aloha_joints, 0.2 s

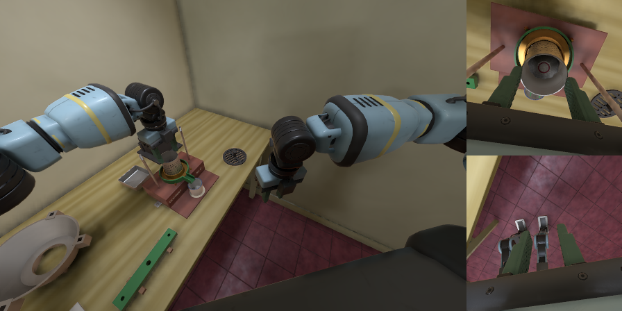R joints 127 45 -106 127 92 -79 -104, 395 -177 170, 1 0 -100, 7 -100 0, 36. L joints 116 17 -92 61 -89 88 92, 631 131 176, 0 0 -100, 75 -66 0, 60. Torso joints 420. Base. Head -12 45. Camera 187 -17 570, 69 -15 -71, -21 -98 0
[2.016, 0.297, -1.611, 1.057, -1.552, 1.538, 1.612, 0.55, 2.220, 0.790, -1.855, 2.208, 1.603, -1.378, -1.820, 0.32, 0.420, 0.000, 0.000, 0.000, -0.209, 0.784]

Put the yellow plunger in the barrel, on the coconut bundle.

[2.042, 0.306, -1.600, 1.072, -1.541, 1.565, 1.618, 0.55, 2.251, 0.798, -1.825, 2.196, 1.653, -1.411, -1.845, 0.32, 0.420, 0.000, 0.000, 0.000, -0.206, 0.784]
